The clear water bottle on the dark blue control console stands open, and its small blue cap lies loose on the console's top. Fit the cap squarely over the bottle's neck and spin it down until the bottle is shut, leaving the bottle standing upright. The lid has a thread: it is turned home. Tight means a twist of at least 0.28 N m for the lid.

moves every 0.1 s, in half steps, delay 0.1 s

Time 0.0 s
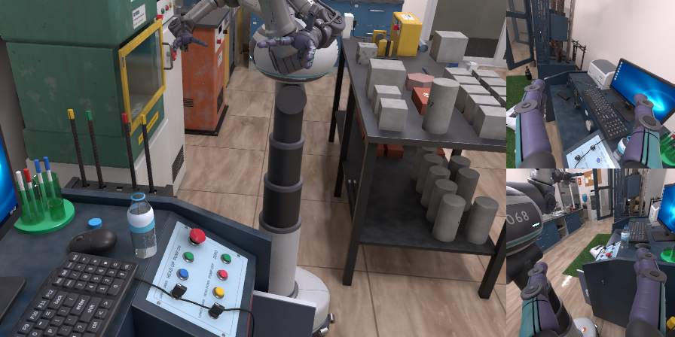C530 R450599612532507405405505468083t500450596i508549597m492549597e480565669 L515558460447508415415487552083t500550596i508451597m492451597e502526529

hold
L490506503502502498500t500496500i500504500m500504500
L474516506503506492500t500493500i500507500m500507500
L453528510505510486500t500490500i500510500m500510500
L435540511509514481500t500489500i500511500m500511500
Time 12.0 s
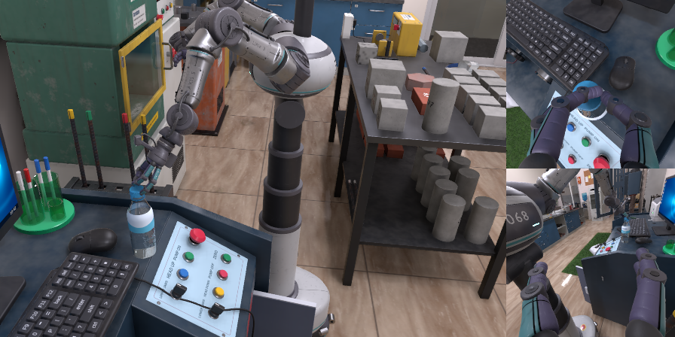C530 R450610612532507405405505468083t500450596i508549597m492549597e480577669 L441632460448572454449517584012t500515596i508505592m492479597e480561513

Li500498500
Lt500501499m500500499
Lt500501500i500497501m500499500
Lt500505500i500494501m500495500
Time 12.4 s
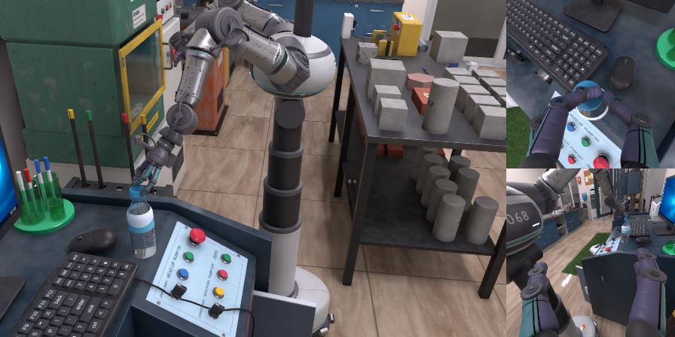C530 R450610612532507405405505468083t500450596i508549597m492549597e480577669 L441632460448572454449517584015t500517596i508504592m492478597e480561513

Lt500510500i500484503m500493500
Lt500512500i500477503m500490499
Lt500512500i500472503m500489499
Lt500511500i500475502m500488500
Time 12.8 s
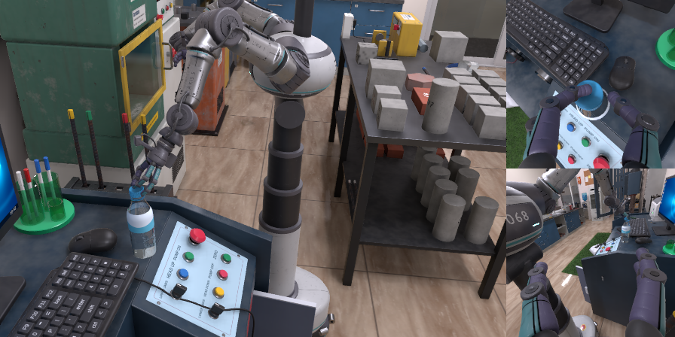C530 R450610612532507405405505468083t500450596i508549597m492549597e480577669 L441633460448572454449517584036t500527596i508488596m492470597e481561513

Lt500511500i500479501m500488500
Lt500512500i500484500m500488500
Li500489500
Lt500505500m500496500
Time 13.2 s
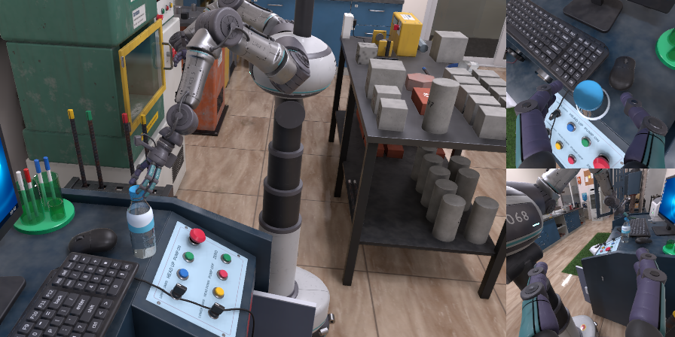C530 R450610612532507405405505468083t500450596i508549597m492549597e480577669 L441633460448572454449517584069t500540596i508464597m492456597e481561513

Lt500501500m500500499
Lm500502500
Lm500503500
R500498500504500502500 L500502500500500504500
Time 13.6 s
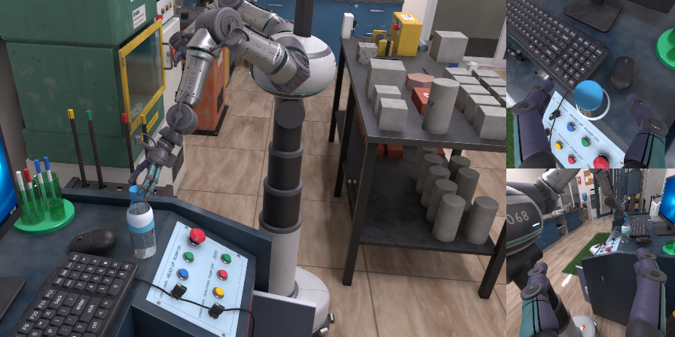C530 R450610612532507405405505468083t500450596i508549597m492549597e480577669 L441632460448572454449517584073t500542596i508460597m492455597e481561513

R500498496510500503500 L502508500497500508500m500503500
R501498492517500507500 L502516500495502516500
R501498490525500508500 L502522500492502523500m500502500
R501498486531500510500 L502528500490502529500
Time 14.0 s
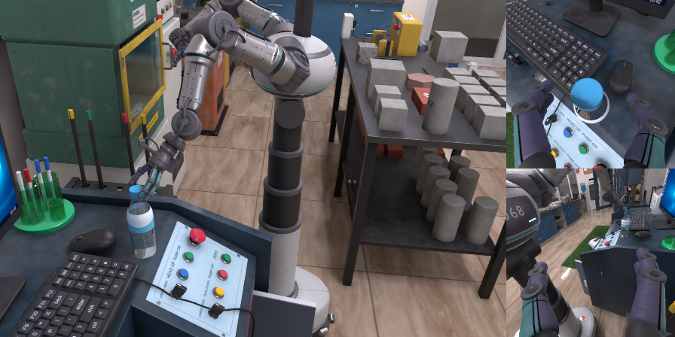C530 R450610611531520407405504469083t500450596i508549597m492549597e481572667 L441636460440564452448514584072t500542596i508460597m492458597e476566515

R501498486535500511500 L502530498488502531500e474554498
R501498484537500513500 L502532498489504533500e481558489
R501498484537500513500 L502534498489504533500e488560481
R501498484535500511500 L498536496489504533500e494564476
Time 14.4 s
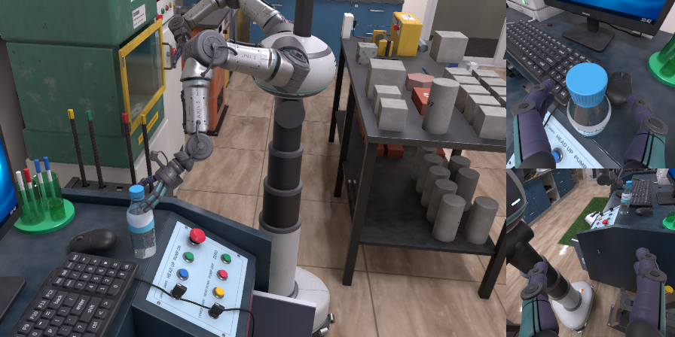C530 R450610608529543414405504470083t500450596i508549597m492549597e482565664 L441641460427546449447510584072t500542596i508460597m492459597e472574514

R501496484535500511500 L494540495489502533500
R501498484535500513500 L489540493489502533500
R501498484535500513500 L489536493491504533500
R501498484537500511500 L489532493492504527500
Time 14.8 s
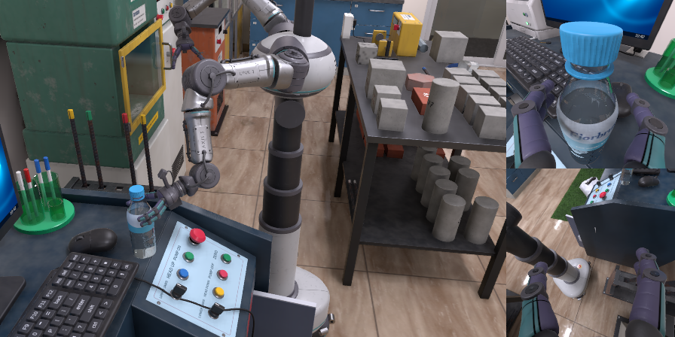C530 R450610604523569431404503471083t500450596i508549597m492549597e484554654 L439650458417520448448503585072t500542596i508460597m492459597e473593508

R501498484537500511500 L487526491494502521500
R501498484535500511500 L487518489495500514500
R501498484535500511500 L487512491497500510500
R501498484535500513500 L492506495
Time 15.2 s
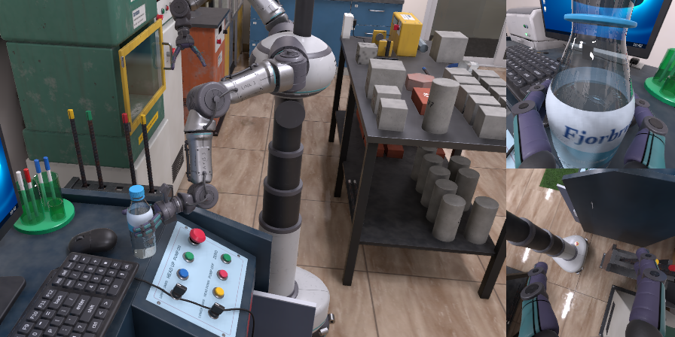C530 R450610602517584449404503472083t500450596i508549597m492549597e487548645 L436654456415509448448500585072t500542596i508460597m492459597e475601506

R503498482535500513500 L496502498498500502500
R503500482535500511500
R501500484535500511500
R501498484535500511500
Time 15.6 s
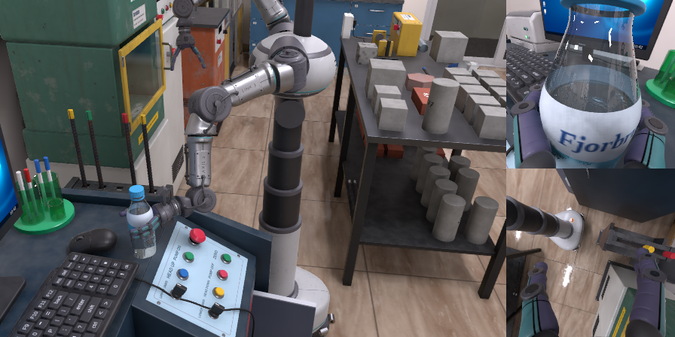C530 R450610598509596473404501472083t500450596i508549597m492549597e491544631 L436655456415507448448500585072t500542596i508460597m492459597e475604506

R501498484535500511500
R501500486529500510500
R501500490521500508500e510504469
R502500494512500505500e505504488
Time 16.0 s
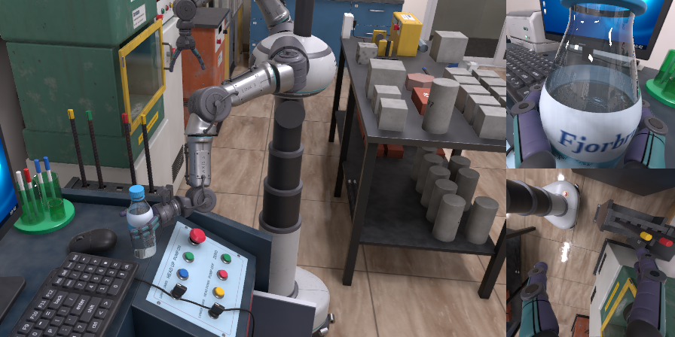C530 R450610595501600496404500473083t500450596i508549597m492549597e495543617 L436655456415507448448500585072t500542596i508460597m492459597e475603506

R500500498506500502500
hold
hold
hold
R502500502500476500500t500503500i500497500m500497500e490498521 Lt500497500i500502500m500503500
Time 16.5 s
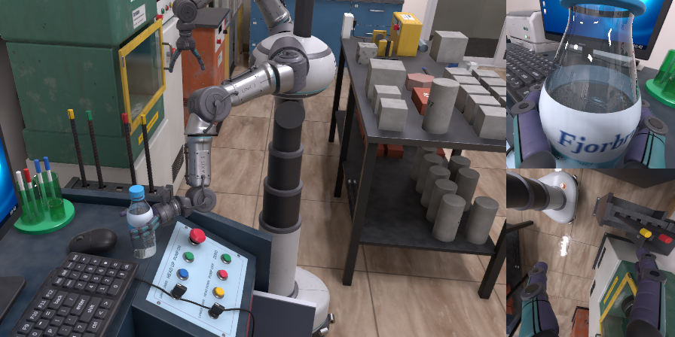C530 R449610595500600500404500473083t500450596i508549597m492549597e495544615 L436655456415507448448500585072t500542596i508460597m492459597e475603506

R502498500500450500500t500507500i500493500m500493500 Lt500495500i500504500m500505500
R500498500498428500500t500510500i500490500m500490500
R500500500500412500500t500511500i500489500m500489500 Lt500497500i500504500m500505500
R500500500500402500500t500510500i500491500m500491500 Lt500498500i500504500m500505500
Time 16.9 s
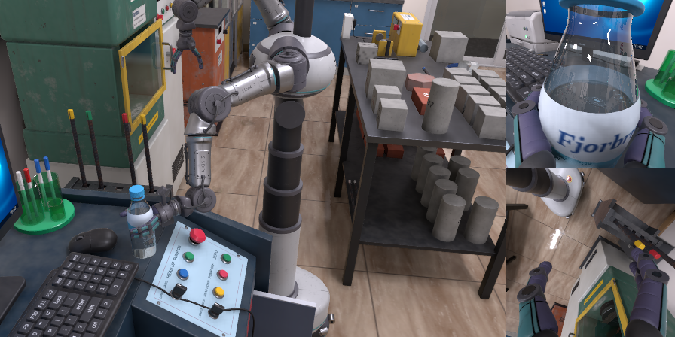C530 R450610595500600500422500437071t500458596i508541597m492541597e492544622 L436655456415507448448500585064t500538596i508463597m492463597e475603506

R500500500500400500500t500503501i500497501m500497501 Lt500498500m500505500
R500500502500398500500t500495500i500501500m500501500 Lt500498500i500504500m500505500
R500500502500398500500t500497499i500498499m500498499 Lt500497500i500504500m500505500
R500498500500400500500t500501499i500498499m500498499 Lt500497500i500504500m500505500
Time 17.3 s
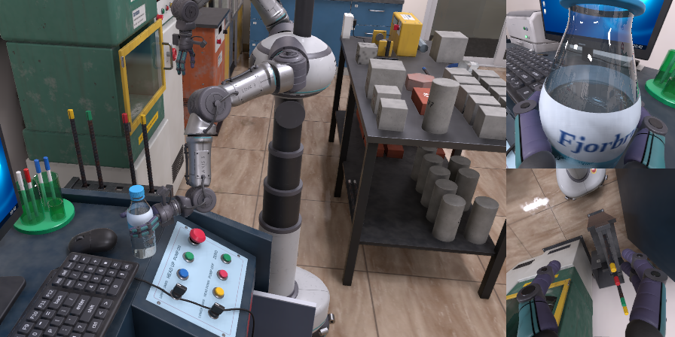C530 R450611595500600500476500403062t500463597i508536598m492536598e489545627 L436655456415507448448500585058t500536596i508466597m492468597e475603506

R500498500500402500500t500505499i500497499m500497499 Lt500496500i500504500m500505500
R500500500500410500500t500507500i500496500m500496500 Lt500496500i500504500m500505500
R502500500500422500500t500516500i500489500m500489500 Lt500496500i500504500m500505500
R502500500500436500500t500501500i500500501m500500501 Lt500496500i500504500m500505500
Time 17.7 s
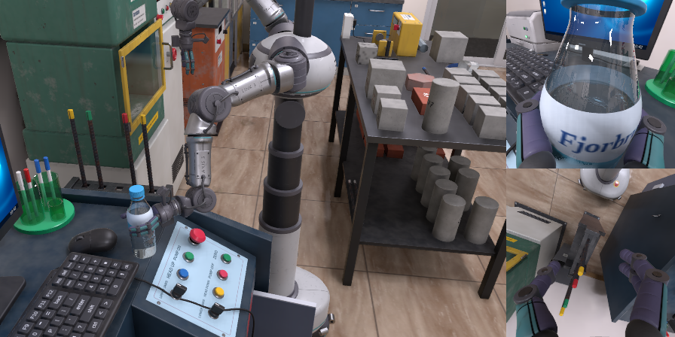C530 R449610595500600500552500415055t500466596i508532597m492532597e485548634 L436655456415507448448500585048t500532596i508471597m492474597e475603506

R500500500500446500500t500498500i500502500m500502500 Li500505500m500505500
R500498500500460500500 Lt500497500i500505500m500502500
R500500500500472500500 Lt500496500i500505500m500499500
R502500502500484500500 Lt500495500i500505500
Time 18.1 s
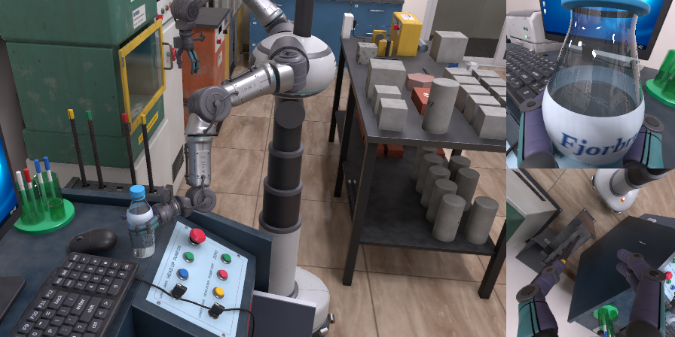C530 R449610595500600500577500437053t500467596i508532597m492532597e483550636 L436655456415507448448500585041t500529596i508475597m492478597e475603506

Ri500501500m500501500 Lt500499500i500501500m500501500
R500498500 Lt500492499i500507499m500508499
Lt500483496i500513497m500515497
Lt500477493i500517495m500518495
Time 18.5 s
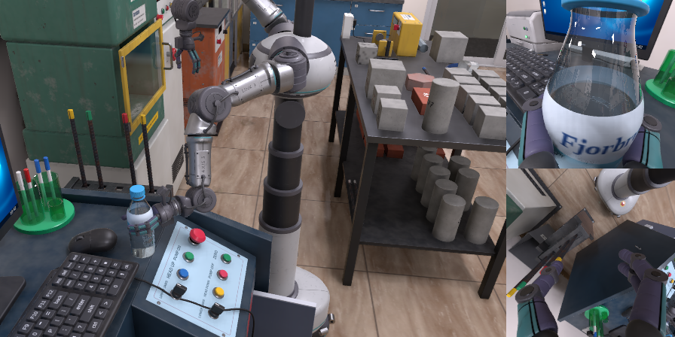C530 R450610595500600500582500442055t500466596i508533597m492533597e483550636 L436655456415507448448500585037t500526596i508478597m492478597e475603506

L500498500m500514496
L500486500500504500500t500479493i500514496m500515496
L502470500500510500500i500512497
L502450502500516500500t500481494
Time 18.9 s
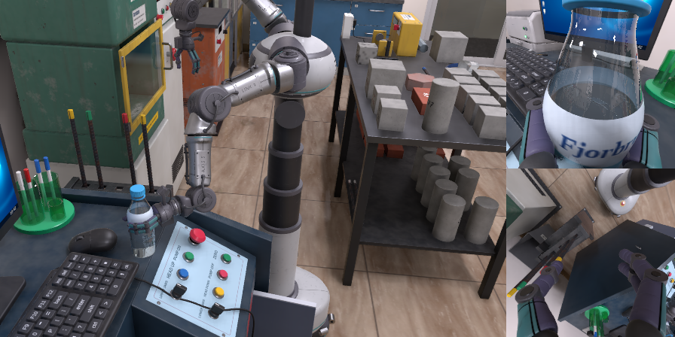C530 R449610595500600500582500442055t500466596i508533597m492533597e483550636 L435654456414507449449500586024t500520594i508485594m492485595e475603506

L502438506500520500500
L503442532500526500500e489452509
R502500500500498500500e498500500 L505454560500528500500e484458523
R502500496500494500500e500502494 L507474582500528500500e482470530
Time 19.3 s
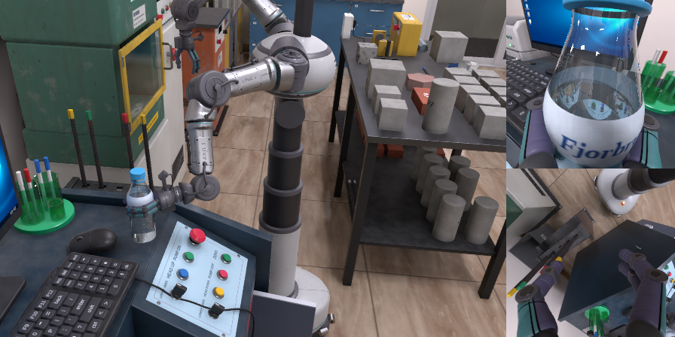C530 R449610595500600500582500442055t500466596i508533597m492533597e483550636 L436642461407507465465500594023t500520594i508486594m492485595e473591507

R501500488500486500500 L508490594500526500500e481484534
R500500478500476500500 L508498600500526500500
R500500472500468500500 L508500602500526500500
R499500468500466500500 L506500602500524500500
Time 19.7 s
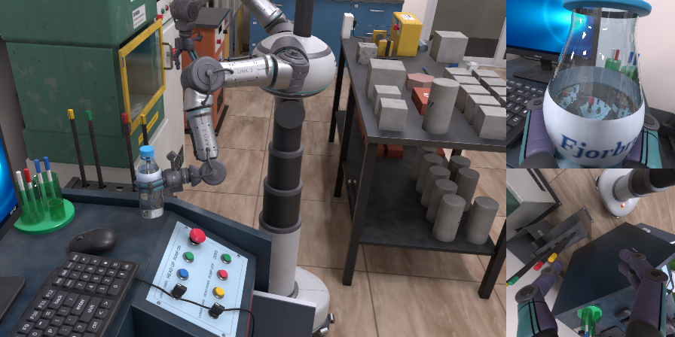C530 R450610592500600500587500451055t500466596i508533597m492533597e482551634 L437640478402507481481500598023t500520594i508486594m492485595e470589512

R499498468500464500500 L506500602500524500500i500510498
R501498466500462500500 L508498602500526500500
R501500466500462500500 L508500602500526498500
R499500466500462500500 L508500600500526498500e491494535
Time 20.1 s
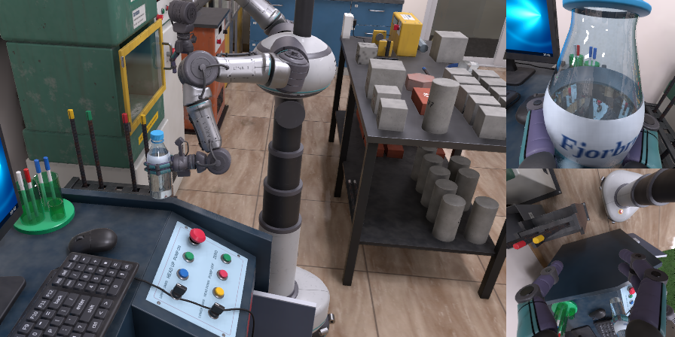C530 R449610585500600500597500476055t500466596i508533597m492533597e480553630 L439640500400506499499500600023t500520594i508485595m492485595e467587521

R499500466500462500500 L508500600500526500500e497490516
R501500466500462500500 L508498600500524500500e502484502
R501500464500462500500 L508498602500526500500e504484496
R499498464500462500500 L506498602500526500500e504488494
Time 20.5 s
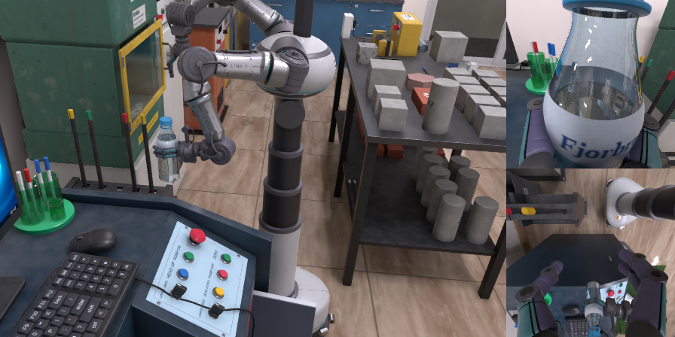C530 R449611578500600500600500504055t500466596i508533597m492533597e478557624 L440640522402507517517500599023t500520594i508485595m492485595e466585525

R499498466500462500500 L506500600500526500500e503496492
R501500466500462500500 L508498600500526500500e503498490
R501500466500464500500 L508498600500526498500e502502496
R499498468498464500500 L506498596500524500500e495504514
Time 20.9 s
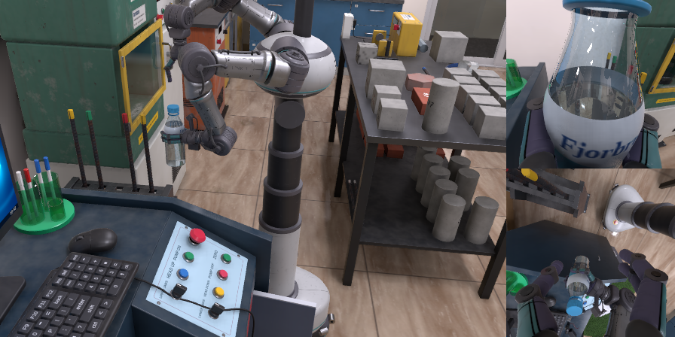C530 R449611569500600501594499535055t500466596i508533597m492533597e477561616 L442640546407507537537500593023t500520594i508485595m492485595e466584524

R500500470498466500500 L505498590500522500500
R500500476500474500500 L506500574498518498500
R501500484500482500500 L504500552500514498500
R501500492500490500500 L502500526500508500500
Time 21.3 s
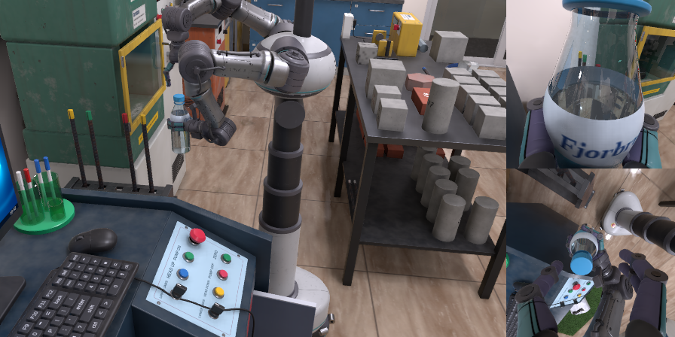C530 R449610564500600500585500553055t500466596i508533597m492533597e476564612 L443640562413507549549500587023t500520594i508485595m492485595e465585529

L501498508
hold
R502498500
hold
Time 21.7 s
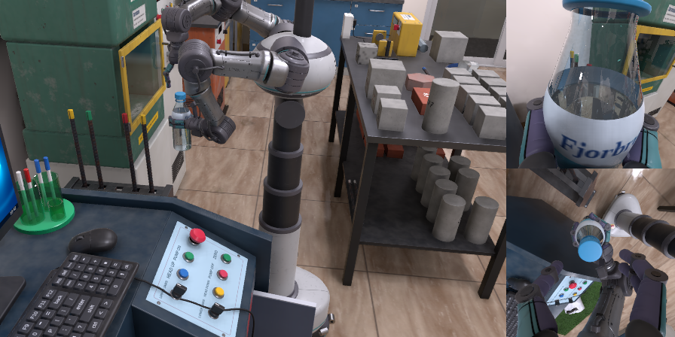C530 R449611563500600500582500557055t500466596i508533597m492533597e477565611 L443640566415507552552500585023t500520594i508485595m492485595e465585531

hold
hold
hold
hold
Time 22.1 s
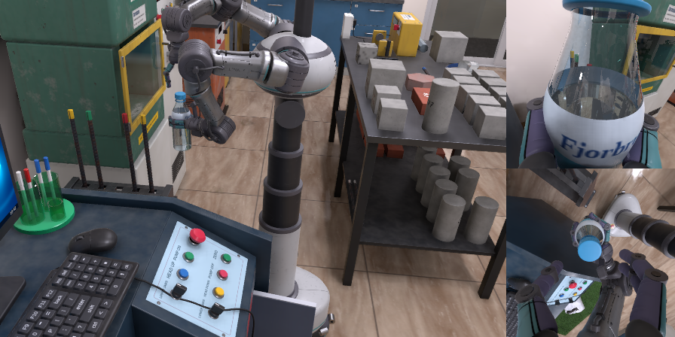C530 R449610563500600500582500557055t500466596i508533597m492533597e477565611 L443640566415507552552500585023t500520594i508485595m492485595e465585531

R500510500t500504500i500497500m500497500
R500524498t500505500i500495500m500495500
R500532498
R500532498i500495500m500495500
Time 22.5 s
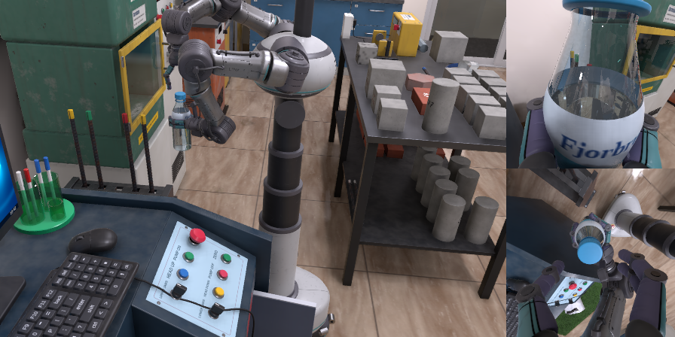C530 R449613562500600500582500557051t500469596i508531597m492531597e476565611 L443640566415507552552500585023t500520594i508485595m492485595e465585531

R500524500i500495500m500495500 Lt500481493i500510499m500514496
R502516500t500501500i500495500m500495500
Rt500502500i500495500m500495500
Rt500503500i500495500m500495500
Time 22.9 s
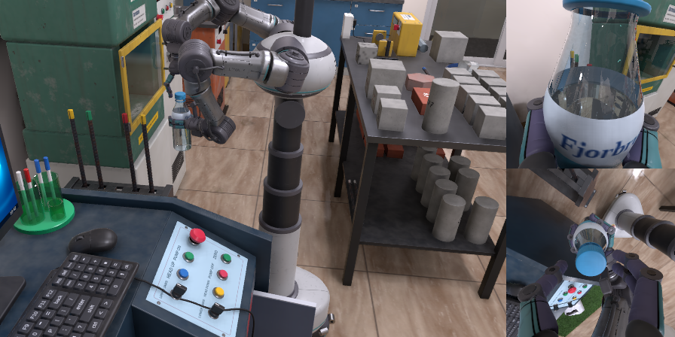C530 R449619562500600500582500557042t500471596i508525597m492525597e475567610 L443640566415507552552500585023t500519594i508485595m492485595e465585531

Rt500505500i500495500m500495500
Rt500505500i500495500m500495500
Rt500505500i500495500m500495500
Rt500505500i500495500m500495500
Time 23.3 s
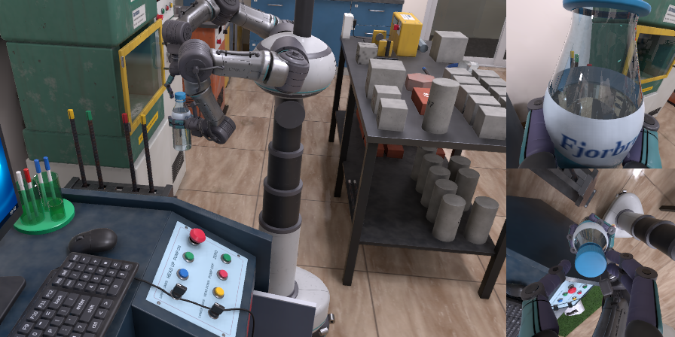C530 R449619562500600500582500557034t500475596i508520597m492520597e475567610 L443640566415507552552500585023t500519594i508485595m492485595e465585531

Rt500505500i500495500m500495500
R500500500t500506500i500499500m500495500
Rt500501499i500498499m500499499
Rt500517493i500485495m500486495
